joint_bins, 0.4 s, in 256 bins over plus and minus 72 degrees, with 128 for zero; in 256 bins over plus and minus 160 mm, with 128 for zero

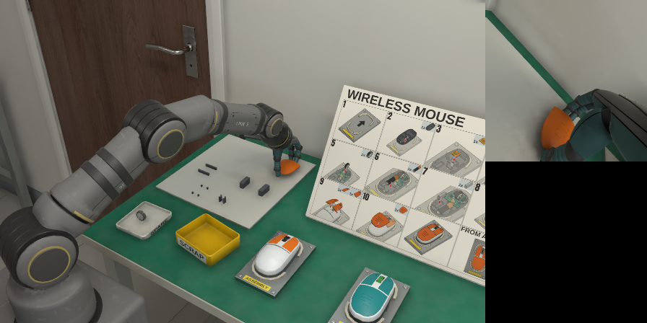R joints 18 56 12 61 -4 25 -10, 690 -91 23, 4 -1 -100, 100 -2 4, 55, tips 13 4 105, 18 72 106, 3 72 105. Torso joints 472. Base. Camera -257 -627 756, 68 48 -55, 56 -83 -2

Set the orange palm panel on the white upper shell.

128 123 128 128 128 133 128 127 128 128 128 128 128 128 128 128 128 128 128 128 128
